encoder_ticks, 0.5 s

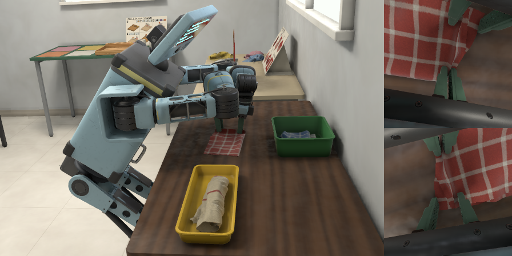R joints 127 -8 -88 100 87 -98 115, 371 106 20, 12 -9 -99, -14 -99 7, 36. L joints 123 26 -85 105 96 -97 -108, 458 82 15, -13 2 -99, 14 99 1, 5. Torso joints 274. Base. Camera 479 -1534 645, -13 93 -35, 99 12 -6
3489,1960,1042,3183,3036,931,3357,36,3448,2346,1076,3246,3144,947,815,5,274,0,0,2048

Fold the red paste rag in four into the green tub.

3488,1967,1041,3197,3030,933,3361,33,3445,2346,1074,3245,3142,949,813,4,274,0,0,2048
